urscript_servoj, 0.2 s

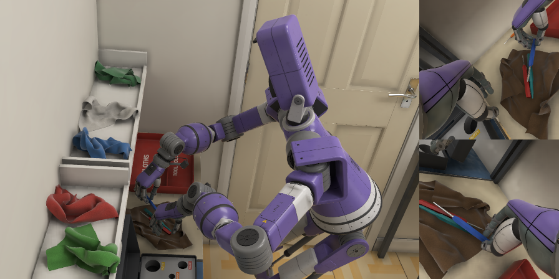R joints 67 27 -46 95 41 -66 6, 556 -57 48, 0 0 -100, 78 62 0, 7, tips 16 36 124, 21 58 125, 4 57 125, -13 54 121. L joints 104 57 -96 125 37 -61 68, 481 140 103, 0 0 -100, -97 25 0, 27, tips 15 -26 125, 21 -68 126, 4 -68 126, -12 -68 122. Torso joints 376. Base. Camera 472 1266 1305, -7 -80 -59, -100 1 9
servoj([1.1723, 0.4750, -0.7990, 1.6609, 0.7171, -1.1498, 0.0970]) # right
rq_move(237) # right
set_thumb([0.016, 0.036, 0.124]) # right
set_index([0.021, 0.058, 0.125]) # right
set_middle([0.004, 0.057, 0.125]) # right
set_ring([-0.013, 0.054, 0.121]) # right
servoj([1.8187, 0.9861, -1.6758, 2.1735, 0.6454, -1.0682, 1.1828]) # left
rq_move(182) # left
set_thumb([0.015, -0.026, 0.125]) # left
set_index([0.021, -0.068, 0.126]) # left
set_middle([0.004, -0.068, 0.126]) # left
set_ring([-0.012, -0.068, 0.122]) # left
set_torso([0.376])
set_base([0.000, 0.000, 0.0000])

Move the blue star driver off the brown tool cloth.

servoj([1.1776, 0.4779, -0.8043, 1.6601, 0.7162, -1.1490, 0.1096]) # right
rq_move(255) # right
set_thumb([0.015, 0.048, 0.120]) # right
set_index([0.020, 0.050, 0.122]) # right
set_middle([0.004, 0.053, 0.123]) # right
set_ring([-0.012, 0.053, 0.121]) # right
servoj([1.8161, 0.9851, -1.6771, 2.1716, 0.6427, -1.0662, 1.1839]) # left
set_middle([0.004, -0.068, 0.125]) # left
set_torso([0.377])
set_base([0.000, 0.000, 0.0001])
